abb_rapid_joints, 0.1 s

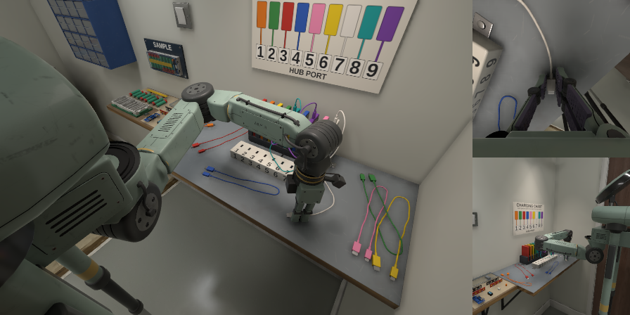R joints -24 94 82 124 -98 -95 134, 536 -243 20, 0 0 -100, -81 -58 0, 16. Torso joints 584. Base. Camera 168 -330 534, 58 47 -66, 60 -80 -4
MoveAbsJ [-24.2,94.3,81.9,124.2,-98.2,-94.5,133.7], vmax, fine, tool0;
g_MoveTo 15.6;
Set_torso [583.8];
Set_base [0.0,0.0,0.0];

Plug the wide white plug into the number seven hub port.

MoveAbsJ [-24.4,94.5,81.4,124.3,-98.4,-94.6,132.9], vmax, fine, tool0;
g_MoveTo 12.9;
Set_base [-0.1,0.0,0.0];
